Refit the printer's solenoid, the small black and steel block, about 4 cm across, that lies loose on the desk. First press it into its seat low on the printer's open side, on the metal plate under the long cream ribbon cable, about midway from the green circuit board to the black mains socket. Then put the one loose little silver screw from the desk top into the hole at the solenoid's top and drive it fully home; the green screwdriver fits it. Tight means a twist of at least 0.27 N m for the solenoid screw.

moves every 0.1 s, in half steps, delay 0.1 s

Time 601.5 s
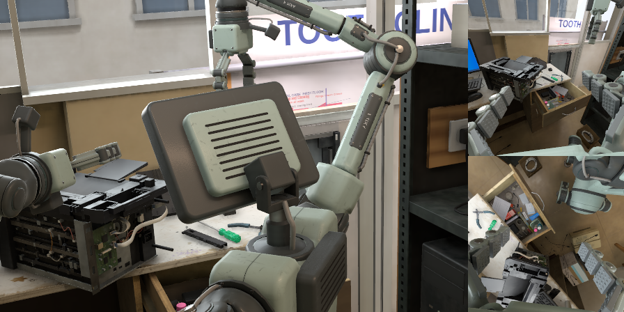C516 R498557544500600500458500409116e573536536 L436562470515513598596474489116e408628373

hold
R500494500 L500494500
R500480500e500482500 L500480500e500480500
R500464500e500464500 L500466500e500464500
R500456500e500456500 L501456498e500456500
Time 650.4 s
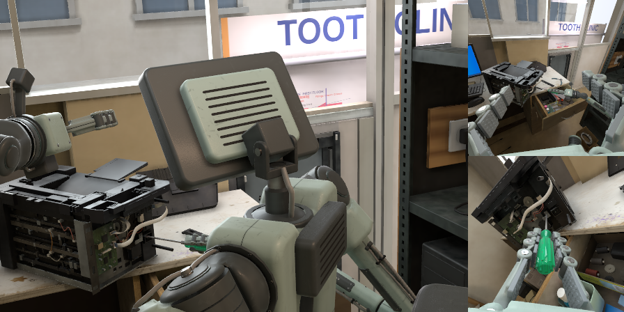C516 R468646580409508541534570563021e584664499 L436549470515513598596474489116e408616372

R498498499592498451500
R500500497594500452500e519486511
R500500497594500452500
R500500497592500451500e490508480
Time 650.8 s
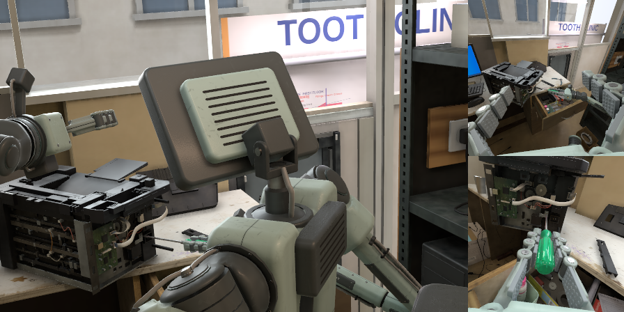C516 R468646579413510548547494588021e589660502 L436550470515513598596474489116e408616372

R498500499593500449500e474520461
R497502498595500450500e477516464
R498504499595500450500e485508472
R500502500593500449500e494502481
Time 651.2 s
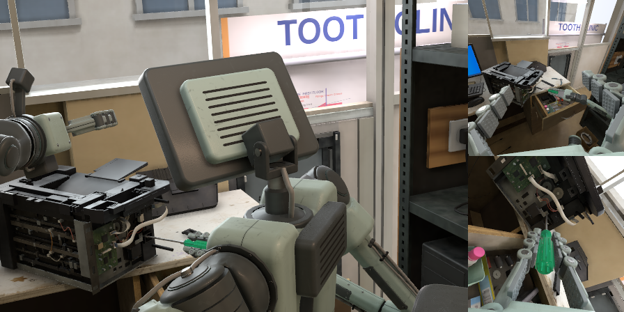C516 R468646579416506554531423556021e586663497 L436549470515513598596474489116e408615372

R501502498593500449500e503498492
R500502500593500449500e510494503
R500502500587500454500e513490512
R500502500575500461500e516488516
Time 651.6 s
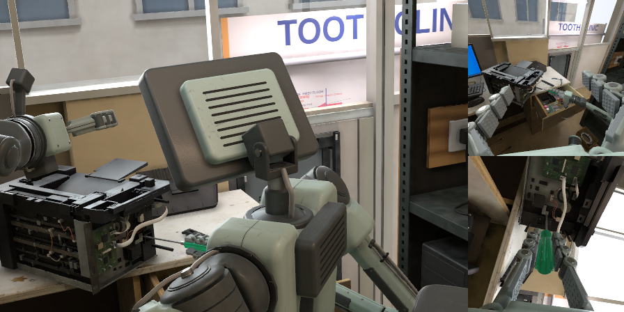C516 R468646578417498556495401488021e586663494 L436550470515513598596474489116e408616372

R502502501558500468500
R502502501539500476500
R500500500524500488500
hold
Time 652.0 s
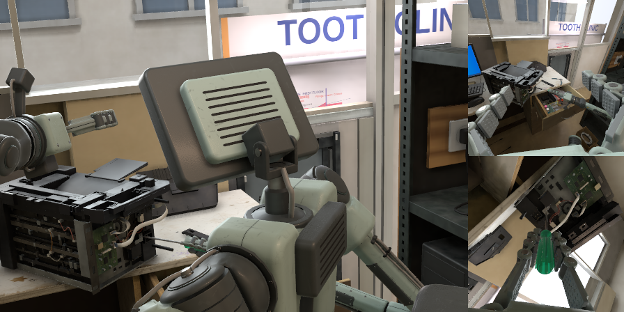C516 R468647579416494553473419448021e590660498 L436549470515513598596474489116e408616372

R500500500
hold
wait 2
R497500500
R496500502
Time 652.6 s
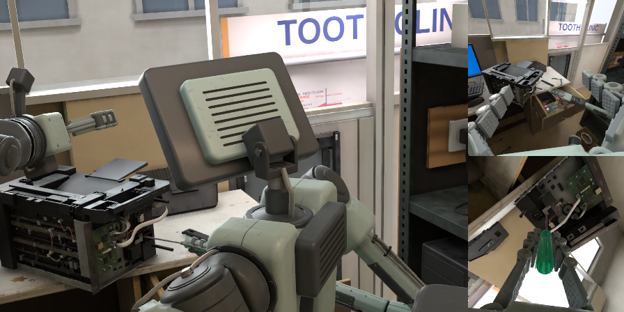C516 R468647579416493553471423443021e590660499 L436550470515513598596474489116e408616372

R495500504
R495500504487500508500e482514487
R495498504464500519500
R497498500441500531500
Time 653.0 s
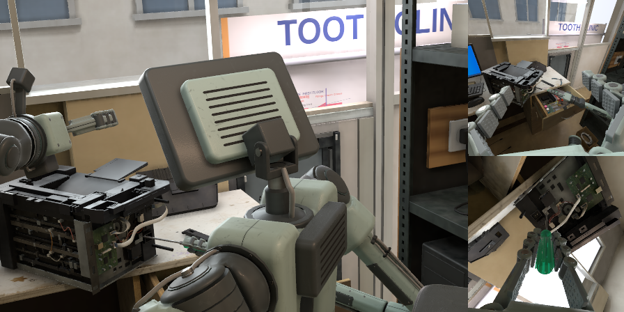C516 R467647579416493553473420446021e588661498 L436549470515513598596474489116e408615372

R497498500420502543500
R497500500409502551500e415542429
R496500502407502551500e410538440
R496498502407502551500e420530457
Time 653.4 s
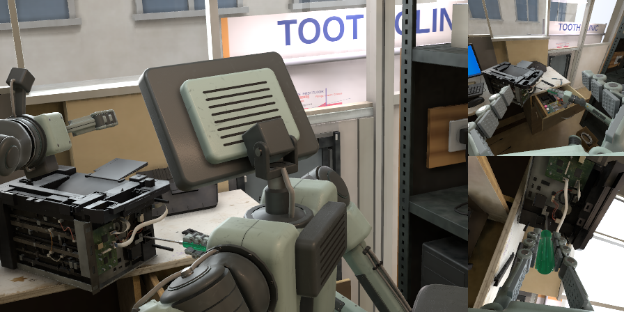C516 R467646579417499555500400499021e575668486 L436550470515513598596474489116e408615372

R496498502405502550500e442520481
R498498503404502551500e472514505
R499498504405502553500e486512517
R498498506405502553500e490510520
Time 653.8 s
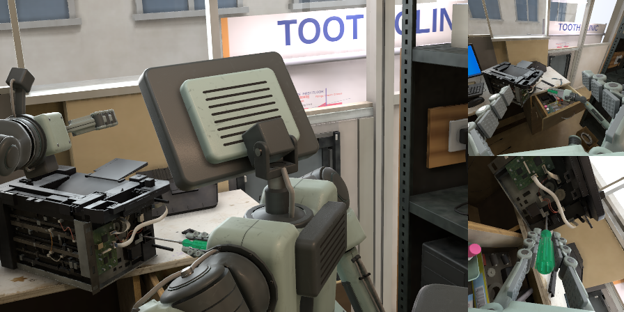C516 R467646579416507553535432565021e563673481 L436549470515513598596474489116e408616372

R500498507404502551500
R498500506404502551500e477510511
R498504506407502551500e484508508
R498504506407502551500e490504510
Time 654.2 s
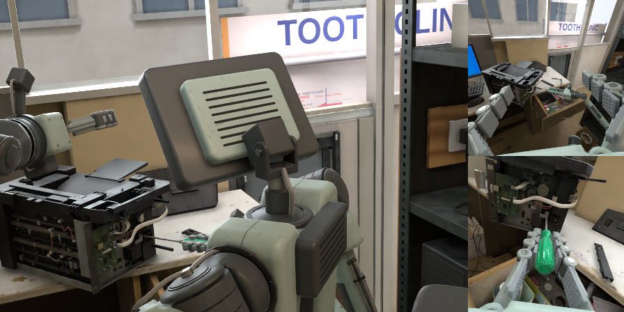C516 R467645579412511546547508588021e561675485 L436550470515513598596474489116e408616372

R496502505405502550500e485506507
R496502505402502550500e486506502
R496504505402502550500e492504501
R496504505405500550500e498500499
